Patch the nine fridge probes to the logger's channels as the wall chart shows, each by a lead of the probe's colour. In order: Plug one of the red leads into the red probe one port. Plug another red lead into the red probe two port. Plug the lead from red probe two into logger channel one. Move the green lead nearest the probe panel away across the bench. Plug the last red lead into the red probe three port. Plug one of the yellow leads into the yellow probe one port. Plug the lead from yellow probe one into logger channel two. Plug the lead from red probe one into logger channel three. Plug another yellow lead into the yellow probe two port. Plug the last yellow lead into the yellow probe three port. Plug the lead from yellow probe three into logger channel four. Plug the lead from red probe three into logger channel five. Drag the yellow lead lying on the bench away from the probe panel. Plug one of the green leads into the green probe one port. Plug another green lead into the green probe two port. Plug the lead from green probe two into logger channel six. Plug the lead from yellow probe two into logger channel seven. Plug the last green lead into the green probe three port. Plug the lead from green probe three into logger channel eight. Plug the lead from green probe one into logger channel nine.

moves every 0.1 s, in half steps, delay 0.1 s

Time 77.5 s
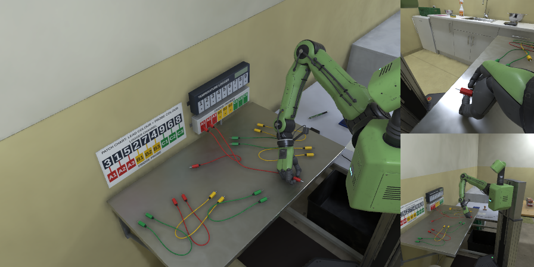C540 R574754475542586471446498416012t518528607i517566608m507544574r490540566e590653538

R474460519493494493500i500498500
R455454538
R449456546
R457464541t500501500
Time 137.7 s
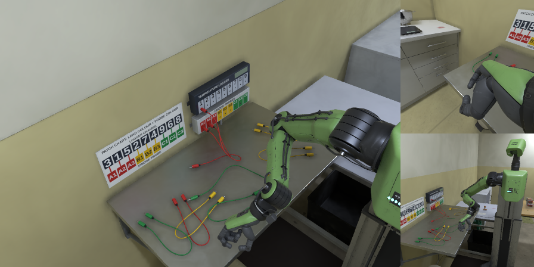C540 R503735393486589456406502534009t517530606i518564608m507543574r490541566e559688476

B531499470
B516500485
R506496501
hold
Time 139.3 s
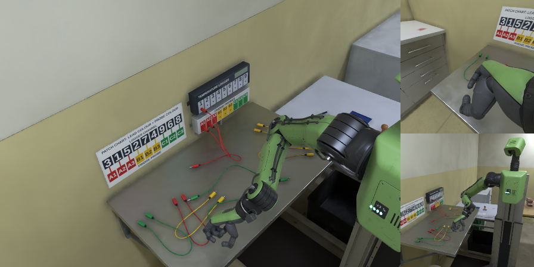C540 R493735398477587457416504553009t517530606i518564608m507543574r490541566e556690473

R459496542492554500500
R461494544489556502500
R463494545489556504500
R467492545491556504500
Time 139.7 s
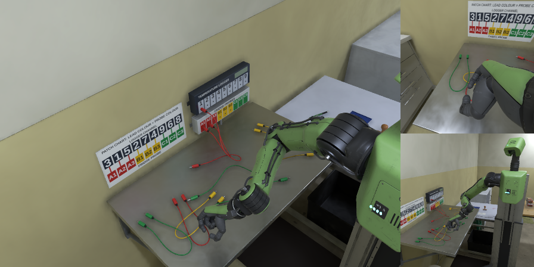C540 R484734407460584463443509582009t517530606i518564608m507543574r490541566e553694469

R468490546490558506500
R470490546490558508500
R472492547492556508500
R472492547494556509500
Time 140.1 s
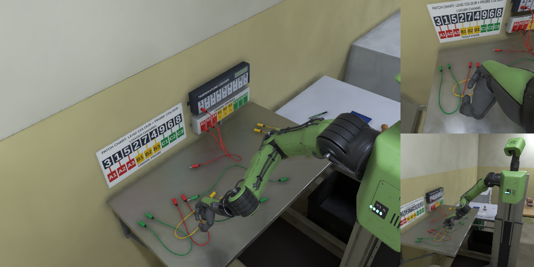C540 R478732417444580477480514597009t517530606i518564608m507543574r490541566e550698464

R470492546493556511500
R466496547493556511500
R456502553495556511500
R447510557495556511500
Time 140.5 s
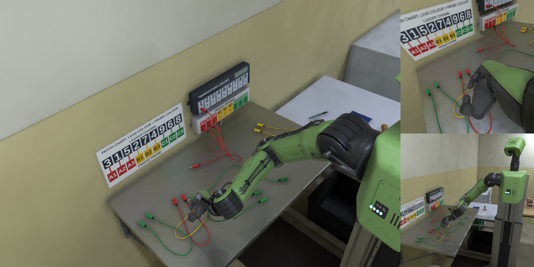C540 R470732428433574499519518596009t517530606i518564608m507543574r490541566e544701458

R450524556496554507500
R458536548496550499500
R476544531496538493500
R490542516496526491500
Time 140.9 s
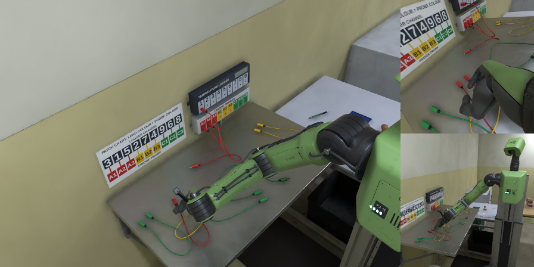C540 R461739438436574520551521583009t517530606i518564608m507543574r490541566e537703449

R501526506
hold
R502500500500500500500
hold
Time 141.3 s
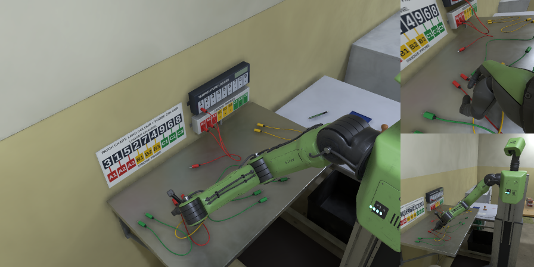C540 R461742439439576523556521580009t517530606i518564608m507543574r490541566e536705446

hold
hold
hold
R500498500
R497496497
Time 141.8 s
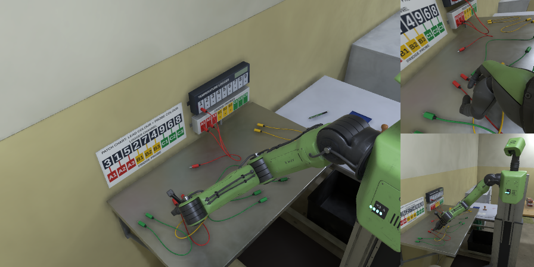C540 R461742439439576523556521580009t517530606i518564608m507543574r490541566e536705446

R495494497
R495496497
hold
hold
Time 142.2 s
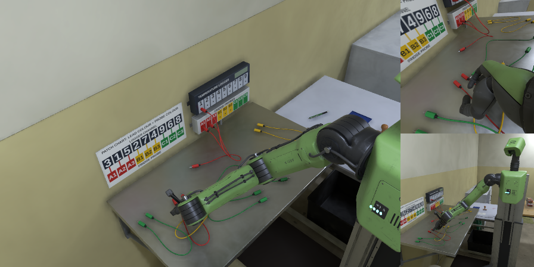C540 R460741439439576523556521580009t517530606i518564608m507543574r490541566e535704446

hold
R491506510501508496500
R484512525502516492500
R477520538503524488500
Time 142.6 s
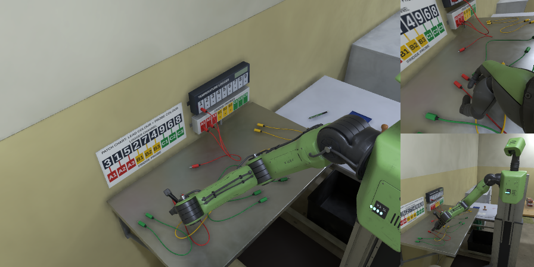C540 R458742442443578527561519577009t517530606i518564608m507543574r490541566e533704444

R477526546502532484500
R483528547500536482500
R490526543497534479500
R495524532495528478500
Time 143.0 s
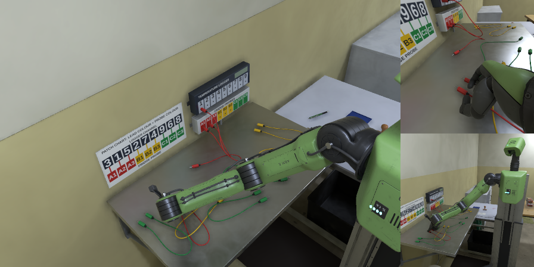C540 R455749451461584538579509560009t517530606i518564608m507543574r490541566e523701435

R498522518491522477500
R500520508492514484500
R501518502492508490500
R502522500495504495500
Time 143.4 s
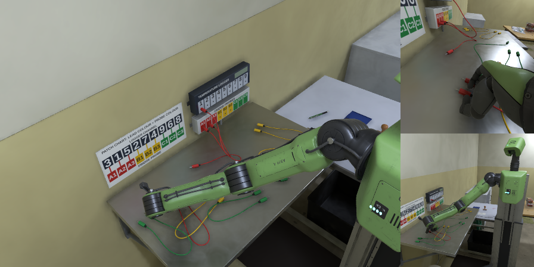C540 R455753454477590537587502550009t517530606i518564608m507543574r490541566e515696428

R500522498496502499500
R502518499i500501501
Rt500504500i500497501
R498502501
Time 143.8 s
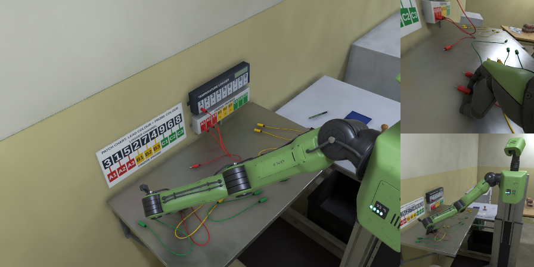C540 R456756454478591535587502549007t517531606i518563607m507543574r490541566e514696427

Rt500504500i500496500
Rt500503500i500496500
Rt500500499i500499499
Rt501504498i501495498m500500498r500500498
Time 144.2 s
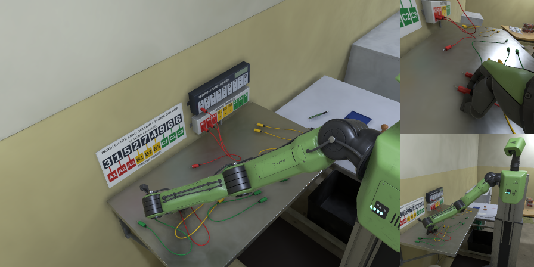C540 R456756454478591535587502549003t517534606i518560607m507543574r490541566e514695427

Rt501508496i501492496m500500497r500500497
Rt501506497i501494497m500500497
R500500500t500503498i500497499m500500497r500500497
Rt500503499m500500497r500500497
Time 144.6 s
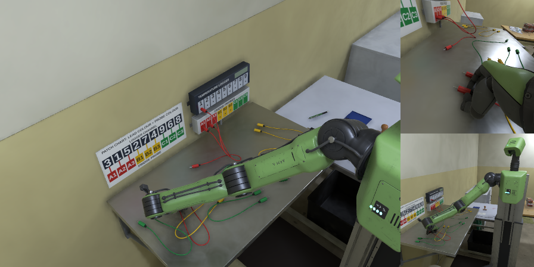C540 R456756454478591535587502549002t517534605i518558606m507543570r490541563e514696427

Rm500500497
Rm500500497r500500497
hold
R500498500t501505498i501495499m500500497r500501497
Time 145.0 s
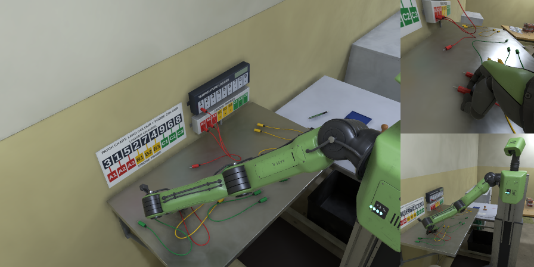C540 R456756454478591535587502549002t517534606i518558607m507544566r490541559e514696427

R500484502502500500500t501509496i501492497m500501498
R497468503504498501500t501510495i502491495m500501498
R496462507507494506500t501511495i502489495m500501498r500501499
R496462509510490511500
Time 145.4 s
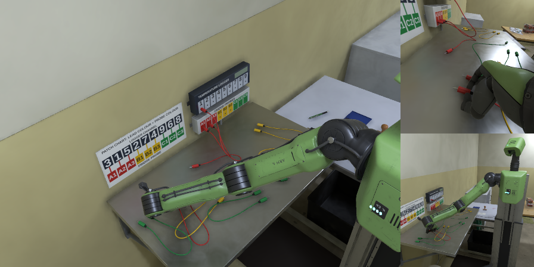C540 R455751455475589537586502551001t517535606i519558607m507545564r490542557e516696430

R496460509512482519500i502490495r500501499
R492450508514474526500
R481426504513466524500
R466404498512460519500
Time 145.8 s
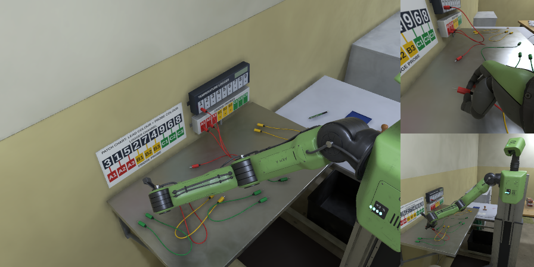C540 R452740456455580539575510566001t517535606i519557608m507545563r490543556e523698441

R457392492511456515500t503514493i502488493
R458390488512458509500t503516491i502486491
R462388487513460507500t502512494i501489494
R467388484515462506500i500489493
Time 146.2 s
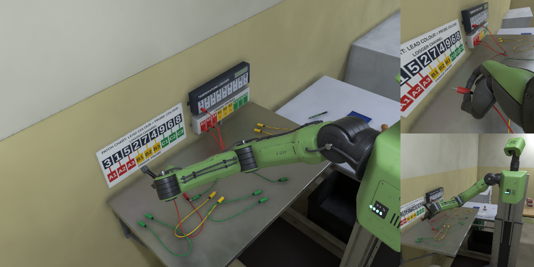C540 R442716454438573529550508586001t517535606i520557608m507545563r490543556e523690450

R472384481518460504500t502511495i501490494
R478384480520462503500
R483384477524462502500
R489384477526464502500
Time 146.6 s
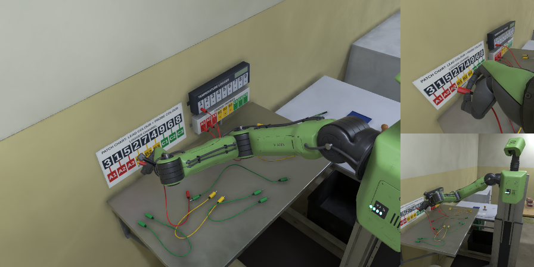C540 R437692449430568521524495597001t517535606i520558608m507545563r490543556e520680457

R496384474529464501500
R501384471531464501500
R507384469535466500500t503511494
R516384467539466501500
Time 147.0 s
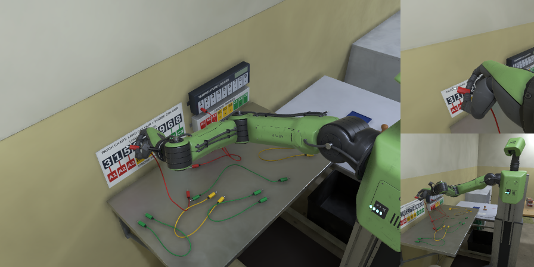C540 R437667443425564517499473596001t517535606i520558608m507545563r490543556e519669463

R525386465541468500500
R529390464543470500500t503512493i501489493
R535396463548472499500t502511494
R542402463549474499500i500490494
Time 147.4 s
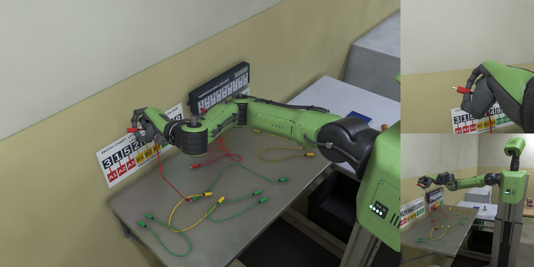C540 R443644436422559520479444580001t518535606i522557608m507545563r490543556e519655467

R546412464547478501500
R543424465543482500500
R535444473535486500500t502513493i501488492
R525464481525492500500t502511495i501490494
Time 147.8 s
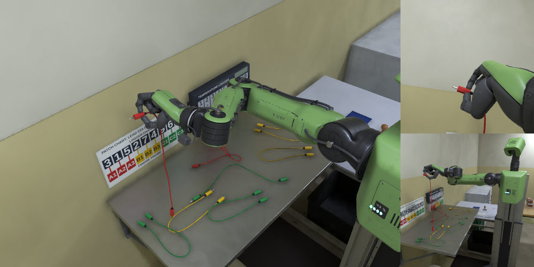C540 R452627429418552526469423556001t518535606i520557608m507545563r490543556e520644470

R513482491514496501500
hold
hold
hold
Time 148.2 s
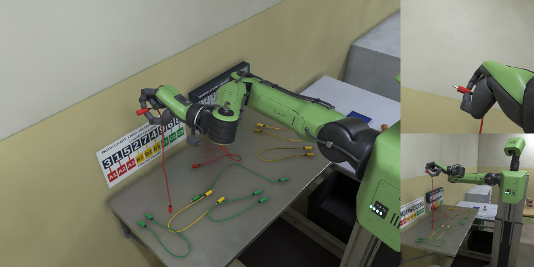C540 R453625428418549528469419550001t518535606i518558607m507545563r490543556e521641471

hold
hold
hold
hold
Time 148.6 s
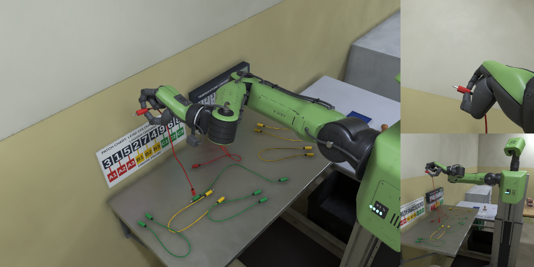C540 R453625428418550528469420550001t518535606i518558607m507545563r490543556e521642471

hold
R500500498
hold
hold
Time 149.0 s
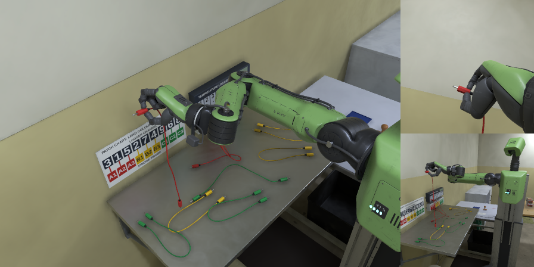C540 R453625428418550528469420550001t518535606i518557607m507545563r490543556e521642471

hold
hold
hold
hold
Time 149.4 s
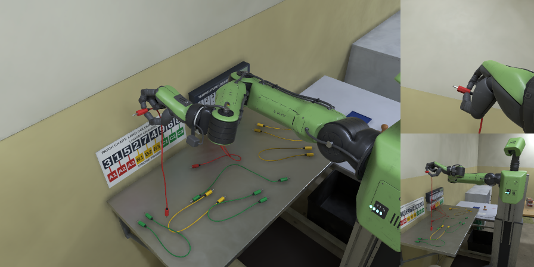C540 R453625428418550528468420550001t518535606i518557607m507545563r490543556e521642471

B500500498
B500500491
B500500481
B501500470
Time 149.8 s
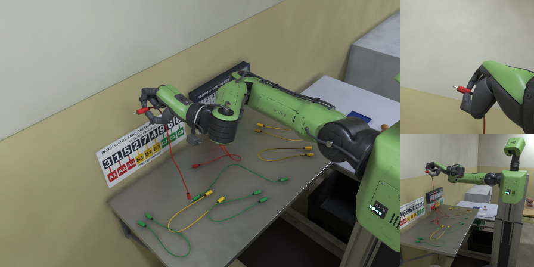C540 R454625432418550530470420551001t518535606i518557607m507545563r490543556e523642473

R502500502 B501500461
R502500502 B501500452
B501500445
B502500438
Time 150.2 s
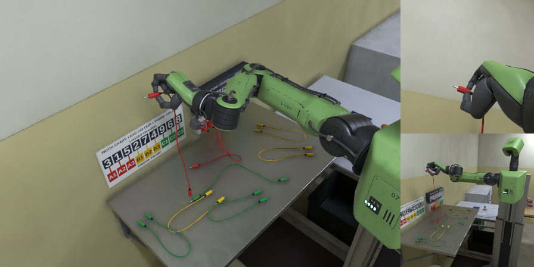C540 R462625453423550540477420555001t518535606i518557607m507545563r490543556e536641485

R502498500 B502500431
B502500425
B502500421
B502500419
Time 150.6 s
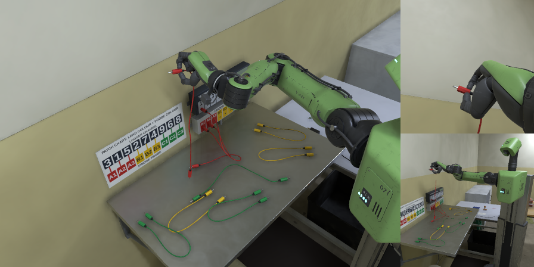C540 R480625483433550556489420558001t518535606i518557607m507545563r490543556e558642499

B502500417
B503500416
B503500416
R500500500 B502500416
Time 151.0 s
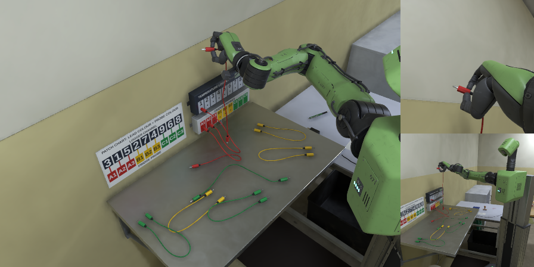C540 R507625513449550570503420559001t518535606i518557607m507545563r490543556e588642509

B502500420
B502500424
R501498497500500500500 B502500429
B502500435
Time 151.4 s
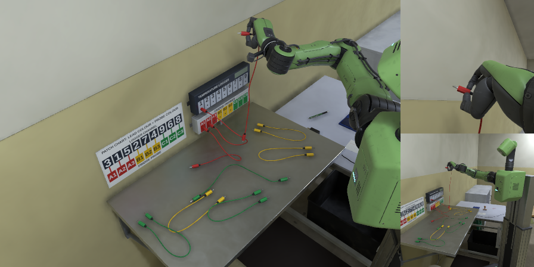C540 R539625533466550580517420557001t518535606i518558607m507545563r490543556e616642511

B502500442
B502500450
B501500458
B501500467
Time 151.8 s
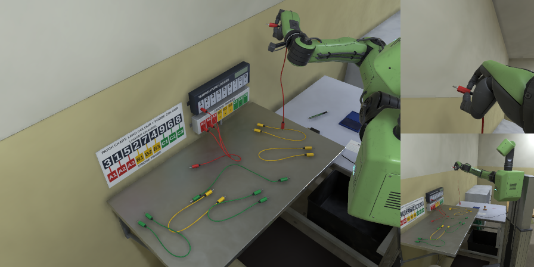C540 R562625543478550584525420554001t518535606i518557607m507545563r490543556e635642509

R499500499 B501500477
B501500487
R496500499
hold
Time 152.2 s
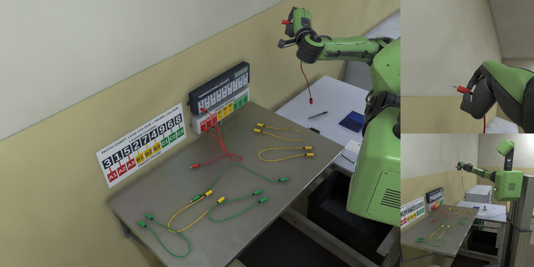C540 R570625545482550585528420553001t518535606i518557607m507545563r490543556e641642508

R499500499
hold
hold
hold
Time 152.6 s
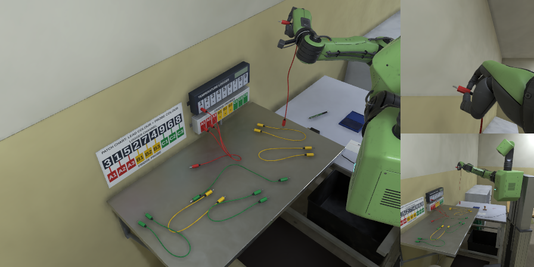C540 R569625545482550585528420553001t518535606i518557607m507545563r490543556e641642508

hold
hold
hold
hold
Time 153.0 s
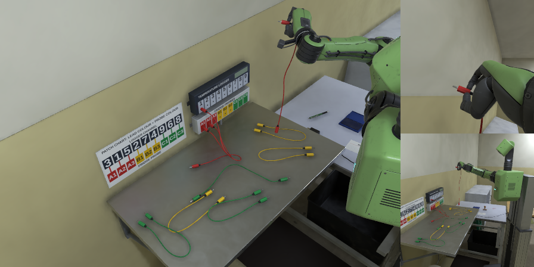C540 R569625545482550585528420553001t518535606i518558607m507545563r490543556e641642508

hold
Rt500511495
R499500499500500500500
hold
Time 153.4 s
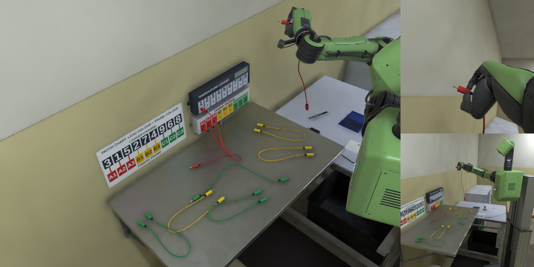C540 R569625545482550585528420553001t517535606i518557607m507545563r490543556e641642508

hold
hold
hold
R493520504493498504500
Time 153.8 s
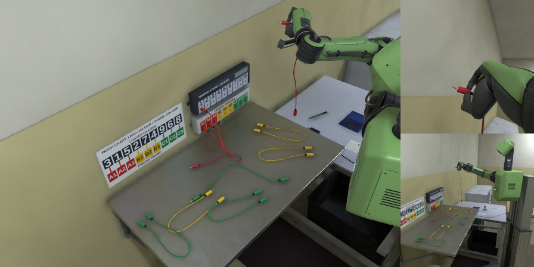C540 R569625545482550585527420553001t517535606i518557607m507545563r490543556e641642508

R486542509486498512500
R475568512478496520500
R465588511471494525500
R456600505467494526500
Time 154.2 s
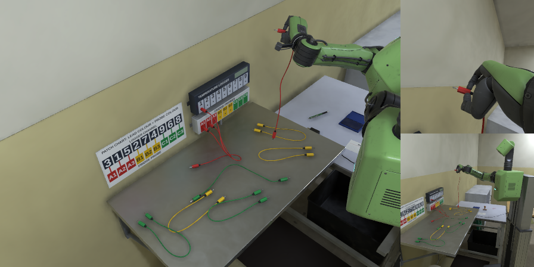C540 R564639547473559576535433565001t517535606i518557607m507545563r490543556e636655508

R452602498465496528500
R449602490464496526500
R446600484464496526500
R443598478465498525500
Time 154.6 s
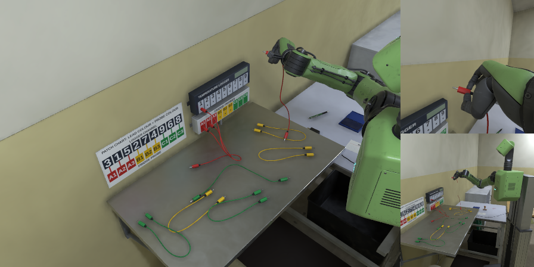C540 R553661545458570558544460580001t517535606i518557607m507545563r490543556e625676504

R440596476465498525500
R439594471464500523500
R436592469464500520500
R433590469464502518500
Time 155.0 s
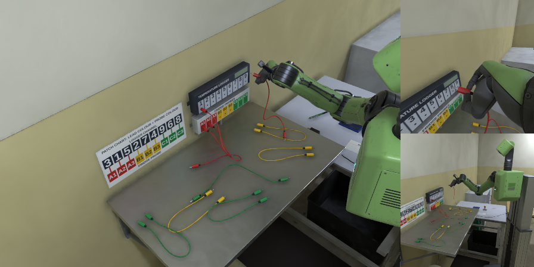C540 R540681538446574539548489587001t517535606i518557607m507545563r490543556e613693495

R433592472464506518500
R433594477463508515500
R436596483463510509500t503512494i503489493
R441600495465514505500t503514492i503487491
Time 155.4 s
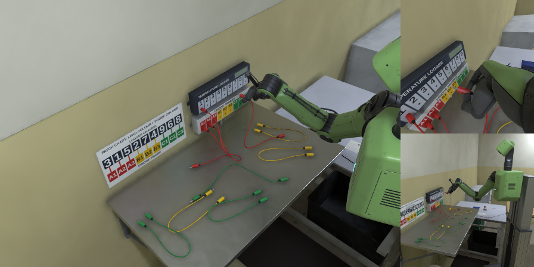C540 R526701533439577522552518583001t517535606i521557608m507545563r490543556e600703485

R448604508466518501500t503517491i501484490
R456608514466520495500t504519488i499483488
R461606515467520494500t505521487i503481487
R461598521473516493500t505523486i504479485
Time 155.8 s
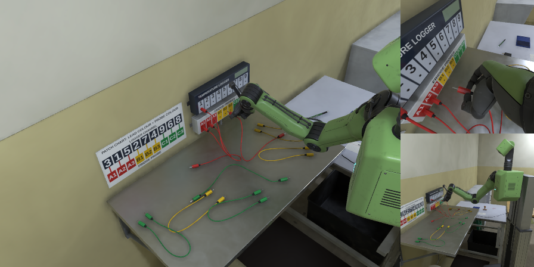C540 R516724535443582510563536568001t517535606i519557607m507545563r490543556e587704479

R459584525479510496500
R464554529487506499500t504522486
R469526532494502503500
R478508532
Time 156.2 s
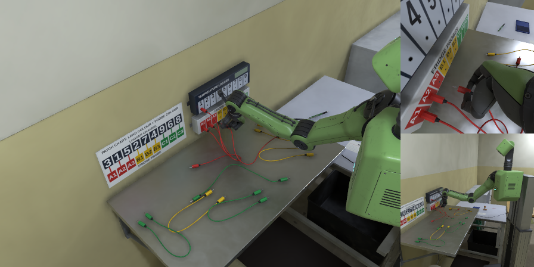C540 R508737540444583503567542561000t517536606i519558607m507545563r490543556e576698479

R483504523500500503500
R490500513t504520487i504480486
R497500506t503516491i503484490m500501499r499501499
Rt502512494i502487493m500501498r499501498
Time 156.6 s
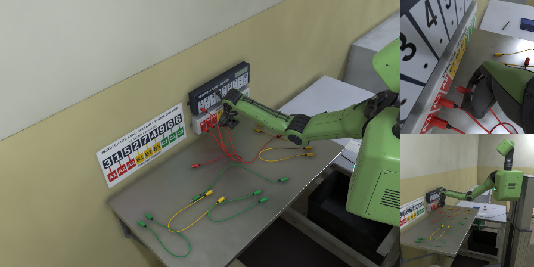C540 R505737543443582503566544561001t518536606i519558607m507545563r490543556e573695480

Rt502510495i502490494r500501499
Rm499500500
Ri500489493r500500501
hold
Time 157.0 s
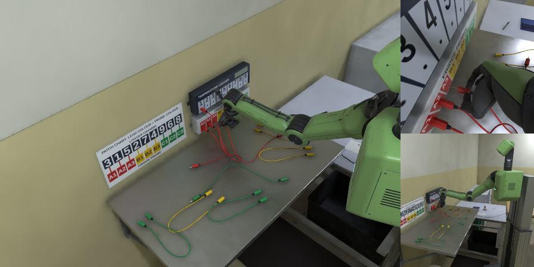C540 R505738543443582503566544561001t518535606i521558608m506546561r490544555e574695480

R503498500
hold
hold
R500500500
